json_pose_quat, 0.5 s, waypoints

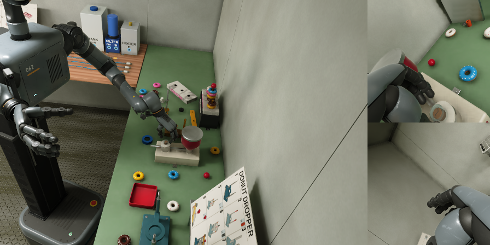R 489 -323 663, 93 37 -3, 37 -93 1, 96, tips 17 -13 122, 29 106 123, 6 107 125, -18 107 121. L 559 263 138, 0 0 -100, -100 4 0, 40, tips 17 -19 124, 26 -75 125, 6 -75 124, -13 -40 67. Base. Camera 912 -717 1171, -20 73 -66, 92 36 12
{"right": {"position": [0.489, -0.323, 0.663], "rotation": [0.127, -0.706, -0.137, -0.683], "gripper": 0.096, "thumb": [0.017, -0.013, 0.122], "index": [0.029, 0.106, 0.123], "middle": [0.006, 0.107, 0.125], "ring": [-0.018, 0.107, 0.121]}, "left": {"position": [0.559, 0.263, 0.138], "rotation": [0.000, -0.692, 0.722, -0.001], "gripper": 0.040, "thumb": [0.017, -0.019, 0.124], "index": [0.026, -0.075, 0.125], "middle": [0.006, -0.075, 0.124], "ring": [-0.013, -0.040, 0.067]}, "base": [0.000, 0.000, 0.000]}

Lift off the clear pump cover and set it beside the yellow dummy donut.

{"right": {"position": [0.488, -0.322, 0.663]}, "left": {"position": [0.559, 0.261, 0.116], "rotation": [0.001, -0.692, 0.722, -0.002], "gripper": 0.036, "thumb": [0.017, -0.020, 0.123], "index": [0.026, -0.073, 0.124], "middle": [0.006, -0.073, 0.124]}}
